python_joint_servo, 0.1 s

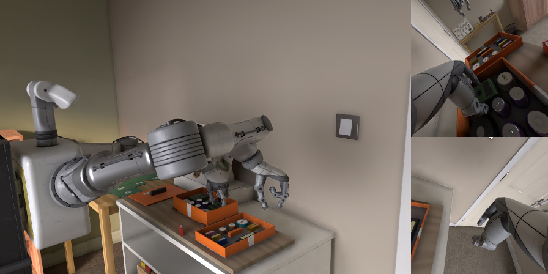R joints 119 102 -116 108 -103 64 -120, 549 -480 234, 0 0 -100, 87 -49 0, 16, tips 15 28 134, 16 74 135, 7 47 81, -11 44 71. L joints 74 31 -66 84 100 -52 -31, 669 -73 67, 0 -12 -99, -1 99 -12, 34, tips 13 -16 134, 16 -83 135, 7 -49 67, -11 -47 60. Torso joints 628. Base. Camera -212 -1167 665, 59 78 -21, 79 -61 -4
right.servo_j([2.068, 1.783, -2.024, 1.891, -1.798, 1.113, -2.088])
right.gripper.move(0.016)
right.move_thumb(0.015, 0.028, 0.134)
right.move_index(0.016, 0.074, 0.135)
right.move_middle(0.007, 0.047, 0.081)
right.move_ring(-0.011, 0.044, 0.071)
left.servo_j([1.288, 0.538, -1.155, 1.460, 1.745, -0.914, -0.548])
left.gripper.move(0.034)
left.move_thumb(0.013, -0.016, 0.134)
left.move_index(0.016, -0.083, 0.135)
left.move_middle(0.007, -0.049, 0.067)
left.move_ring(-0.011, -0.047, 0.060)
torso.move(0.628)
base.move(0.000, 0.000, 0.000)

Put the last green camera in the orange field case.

right.gripper.move(0.017)
right.move_middle(0.006, 0.047, 0.081)
right.move_ring(-0.011, 0.043, 0.072)
left.servo_j([1.285, 0.537, -1.156, 1.460, 1.742, -0.913, -0.549])
left.gripper.move(0.033)
left.move_thumb(0.013, -0.017, 0.134)
left.move_middle(0.007, -0.048, 0.068)
left.move_ring(-0.011, -0.046, 0.061)
